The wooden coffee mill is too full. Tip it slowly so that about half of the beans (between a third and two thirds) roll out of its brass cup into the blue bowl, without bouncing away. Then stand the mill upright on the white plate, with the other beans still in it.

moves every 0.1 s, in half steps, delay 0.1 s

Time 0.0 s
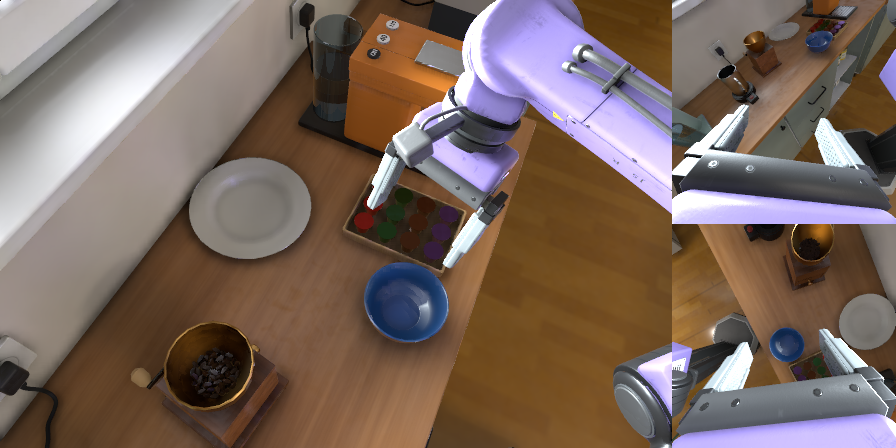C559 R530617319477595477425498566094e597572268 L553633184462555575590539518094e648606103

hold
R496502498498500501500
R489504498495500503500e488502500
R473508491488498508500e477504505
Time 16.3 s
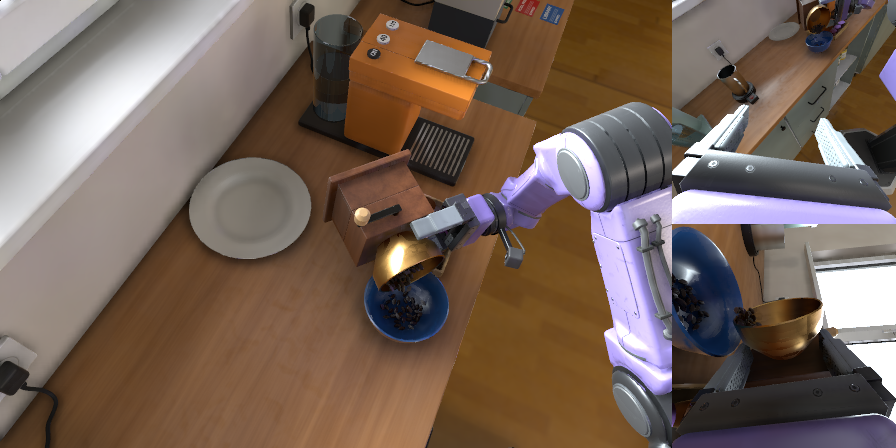C559 R540670344408500460504401491093e579595329 L553633184462555575590539518094e648606103

R502494499502500503500
hold
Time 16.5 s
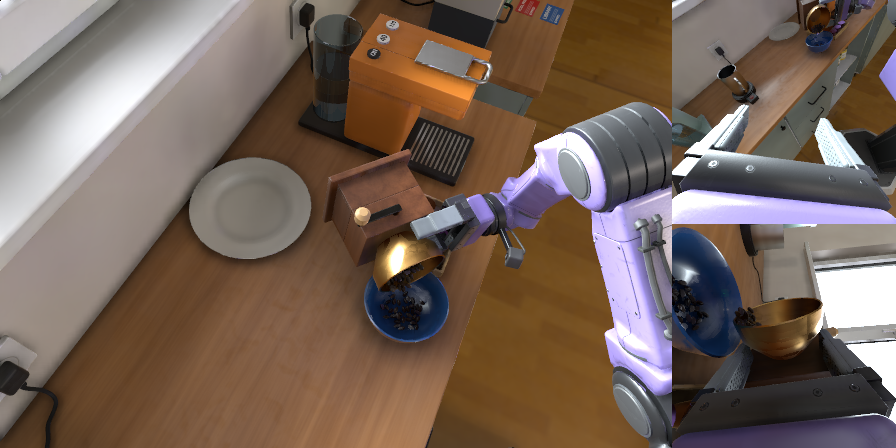C559 R540670344408500460504400491093e579595329 L553633184462555575590539518094e648606103

hold
hold
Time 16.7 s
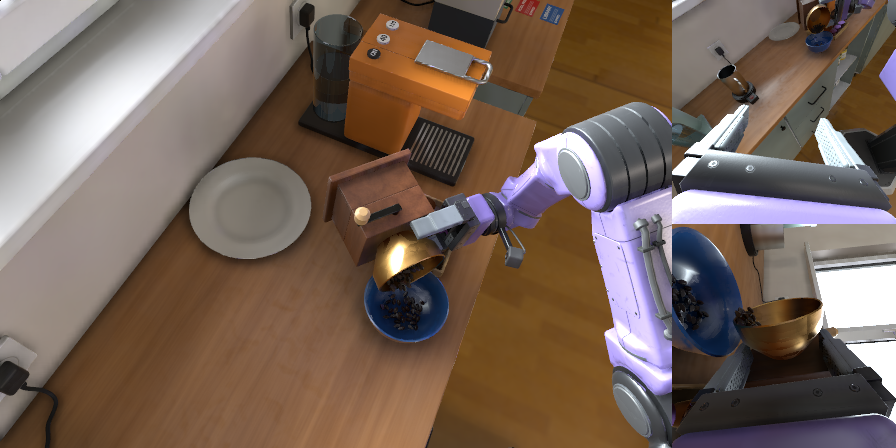C559 R540670344408500460504400491093e579595329 L553633184462555575590539518094e648606103

hold
hold
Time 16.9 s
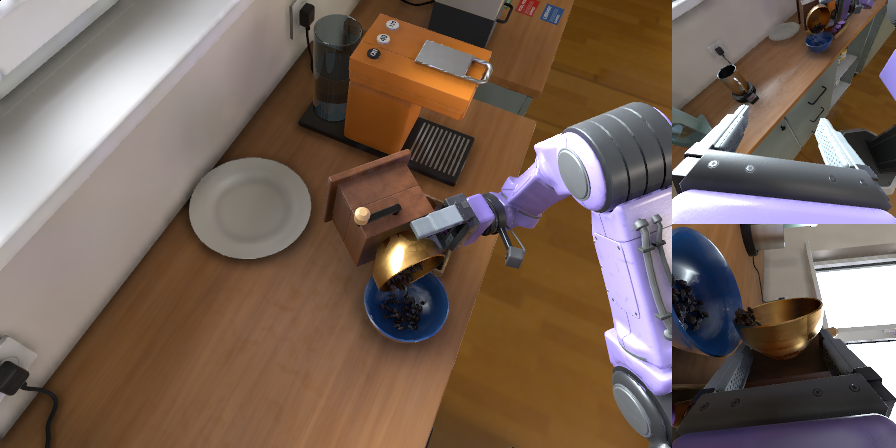C559 R540670344408500460504400491093e579595329 L553633184462555575590539518094e648606103

R501494502499500503500
R499492503496500501500
R498486508489500498500e501498497
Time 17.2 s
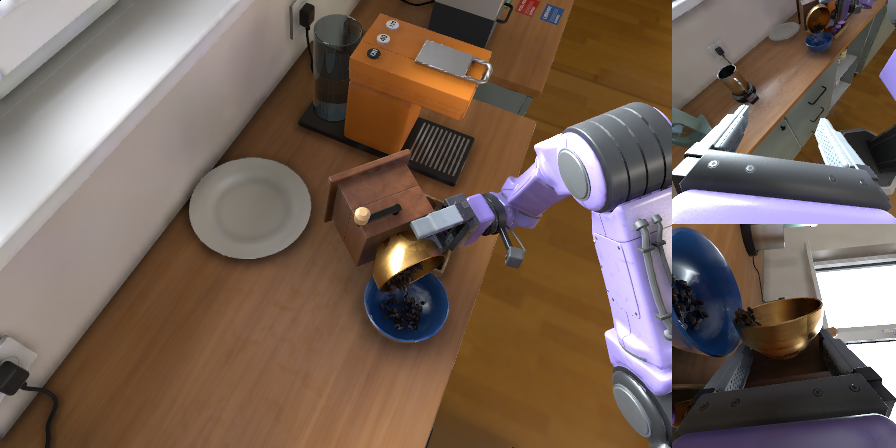C559 R540670344408500460504400492093e579595329 L553633184462555575590539518094e648606103

R495482510482500495500e502494496
R494476516476500492500e509490496
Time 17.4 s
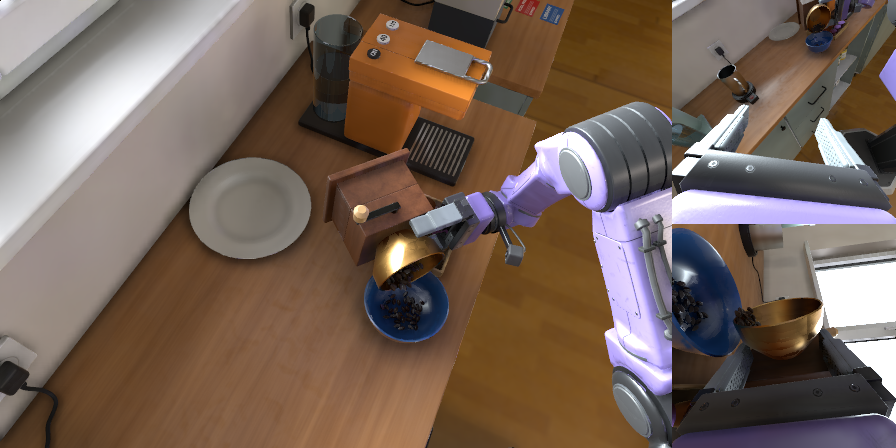C559 R539669345408500460502400495093e579595328 L553633184462555575590539518094e648606103

R492472517473500491500
R491462520469500489500
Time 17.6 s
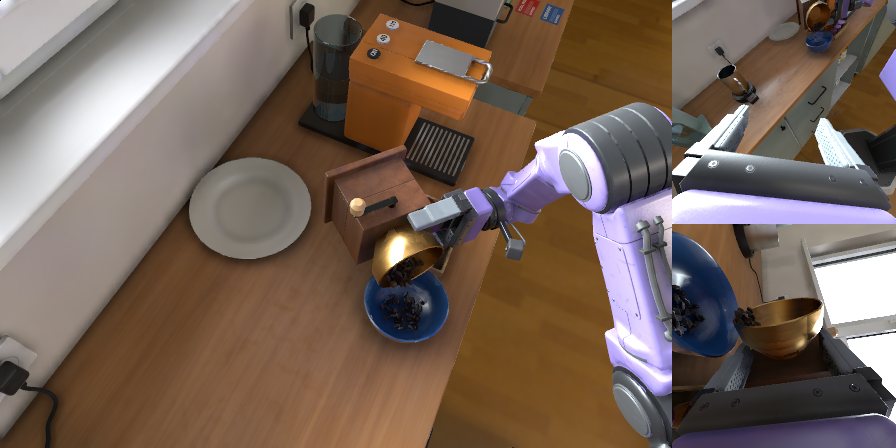C559 R539668346408501460498400503093e579594328 L553633184462555575590539518094e648606103

R491454523467500490500
R486448523466500489500e519476485
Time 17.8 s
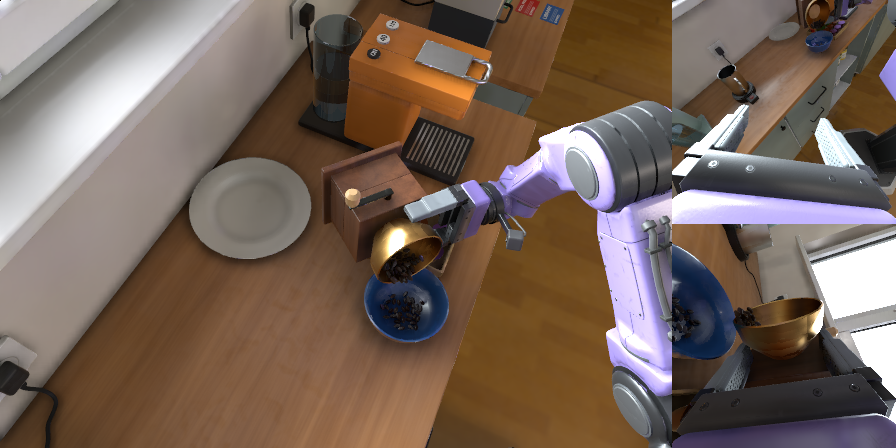C559 R538665348408501460494401512093e581592327 L553633184462555575590539518094e648606103

R480446525465502490500e512478482
R470450527465506490500
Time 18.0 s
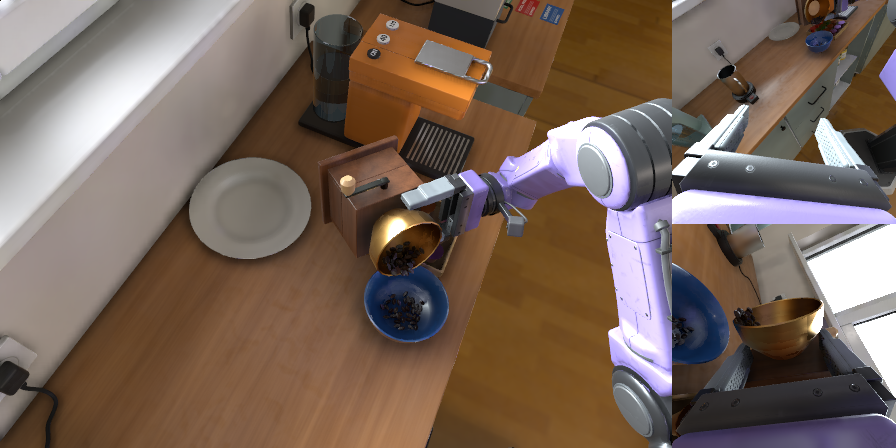C559 R537662350409501460489403522093e582590325 L553633184462555575590539518094e648606103

R460454526465510490500e496484476
R448460527465514490500e486488475
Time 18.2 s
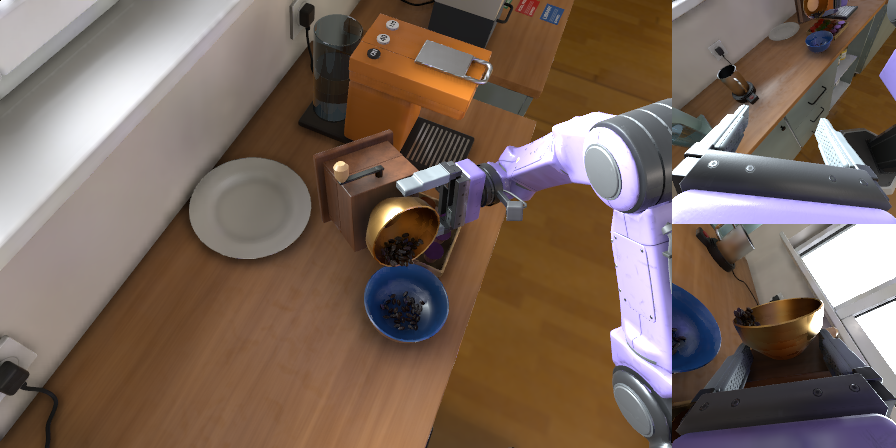C559 R534658352408501461485406532093e582589324 L553633184462555575590539518094e648606103

R442464528466516491500e481490474
R436468527466516491500
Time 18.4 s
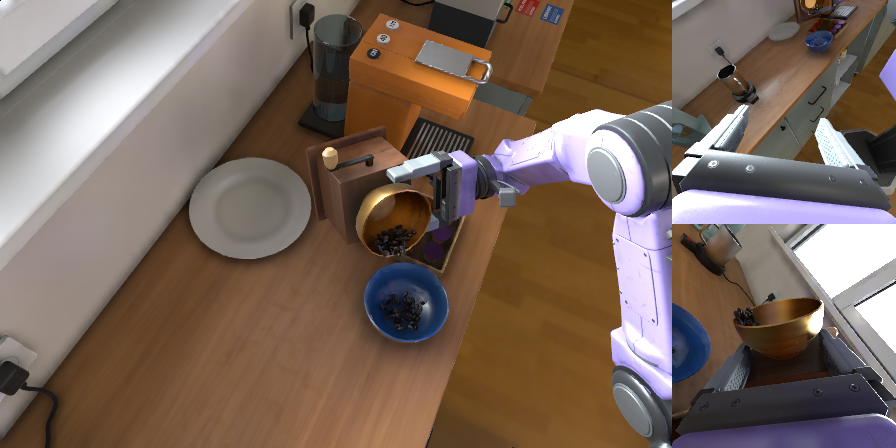C559 R531656354407501464484410540093e582588322 L553633184462555575590539518094e648606103

R436472527464516492500
R436476527465516494500
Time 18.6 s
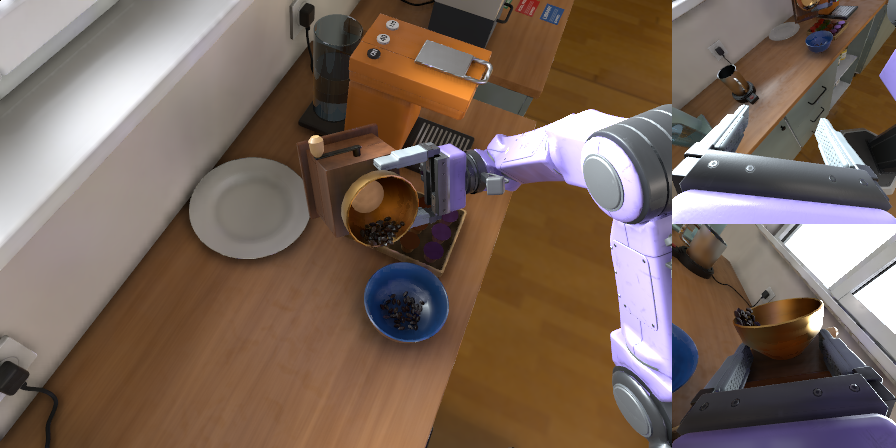C559 R525653357405501469482416552093e579588320 L553633184462555575590539518094e648606103

R436478527465518494500
R436482527465518494500
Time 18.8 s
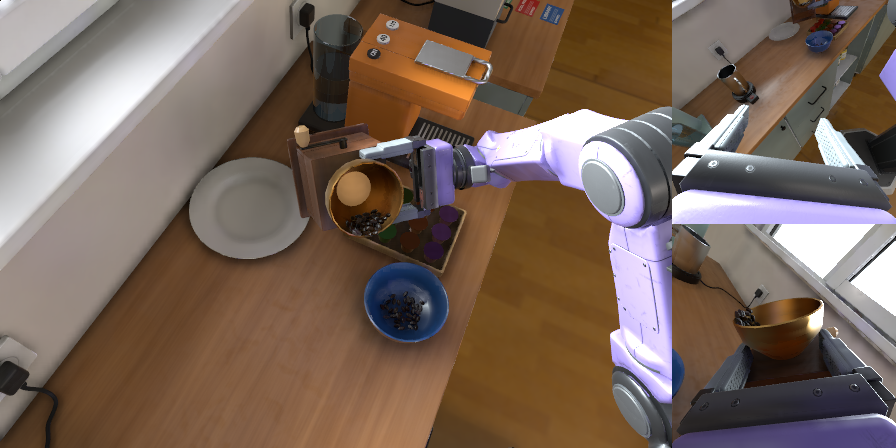C559 R520652359404501473482423561093e579587319 L553633184462555575590539518094e648606103

R435484528465518494500
R435488528463516495500e481506493
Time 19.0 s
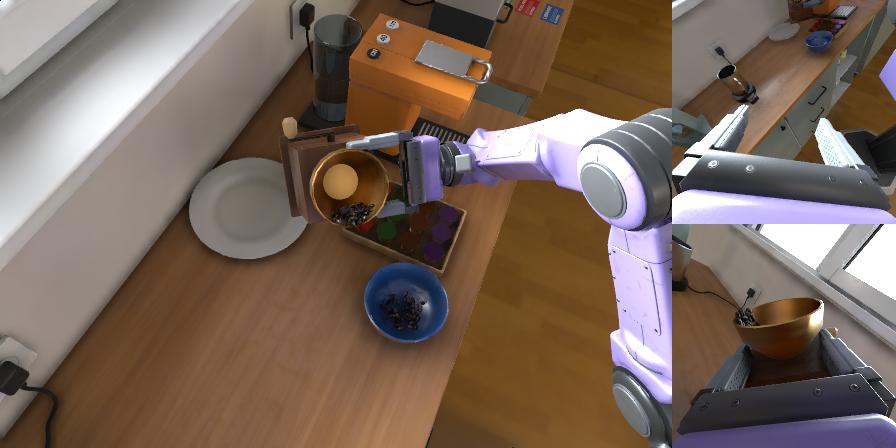C559 R514651361403501478483430570093e578587318 L553633184462555575590539518094e648606103

R435490528465516497500e480508494
R436494530463518498500
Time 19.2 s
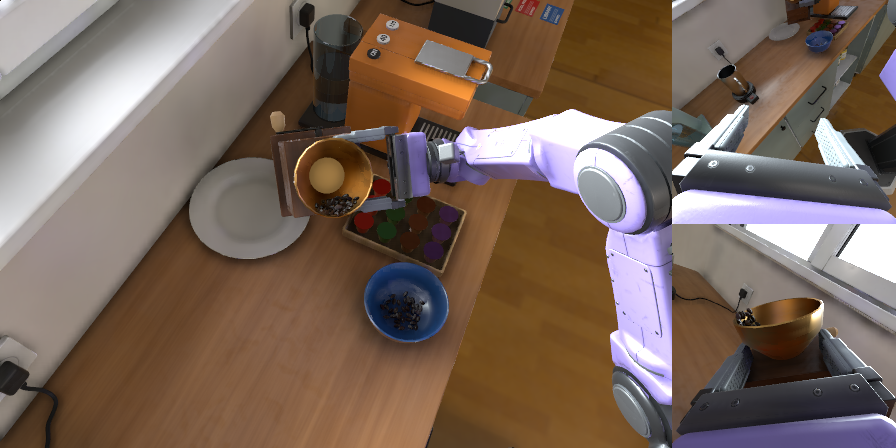C559 R509650364402501482485438577093e576588317 L553633184462555575590539518094e648606103

R436496527464518500500
R438500529464518500500
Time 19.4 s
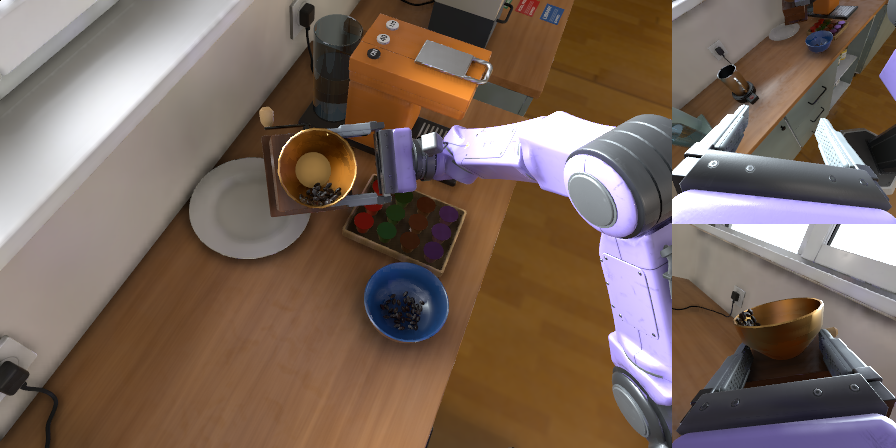C559 R504650366401501487488447584093e575589317 L553633184462555575590539518094e648606103

R438502526464516500500
R438504529462516501500
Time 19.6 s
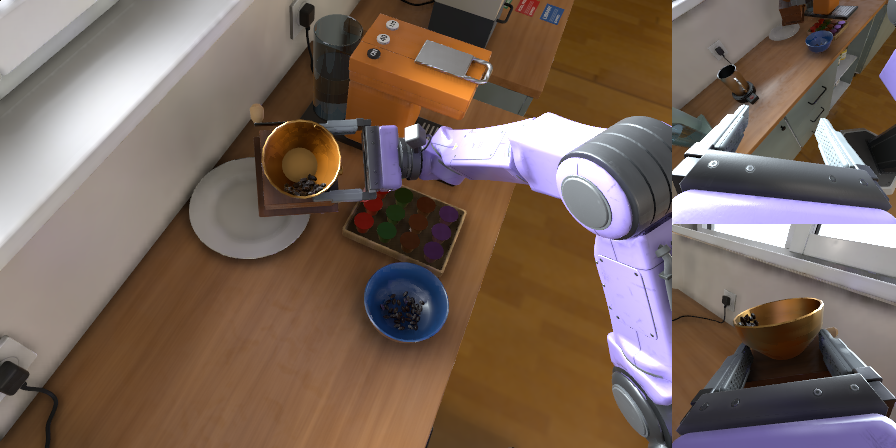C559 R498651368400501491492456590093e573590318 L553633184462555575590539518094e648606103

R438508529462518501500
R438512529462518503500e477522508
